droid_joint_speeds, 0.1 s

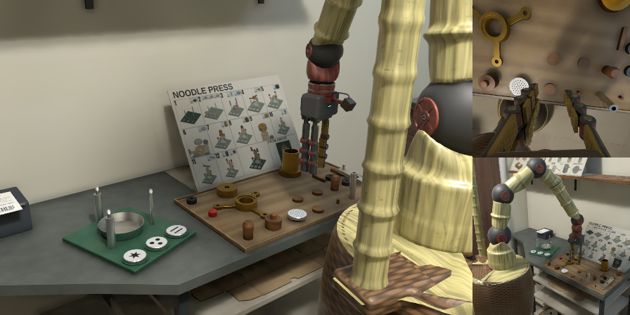R joints 11 10 35 101 1 33 -34, 513 -86 934, -1 1 -100, 37 -93 -1, 40. Torso joints 261. Base. Camera -429 566 1372, 85 -39 -35, -41 -91 1

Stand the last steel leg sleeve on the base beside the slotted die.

[0.47, 0.17, -0.03, -0.19, 0.00, 0.05, -0.47, 0.70, 0.000, 0.000, 0.000, 0.00]
